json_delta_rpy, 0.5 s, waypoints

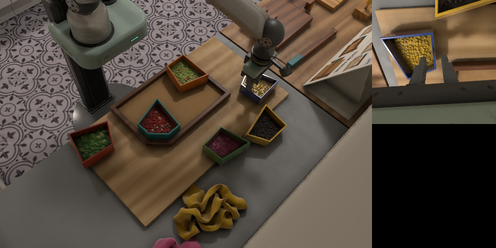R 637 207 954, 0 0 -100, 5 -100 0, 26. Base. Camera 943 -435 1845, -34 37 -87, 70 72 3

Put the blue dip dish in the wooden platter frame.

{"arm": {"position": {"x": -0.5, "y": -0.3, "z": -42.6}, "rotation": {"roll": 0.0, "pitch": -0.7, "yaw": 0.5}}, "base": {"forward": 0.0, "left": -0.1, "turn_left": 0.0}}
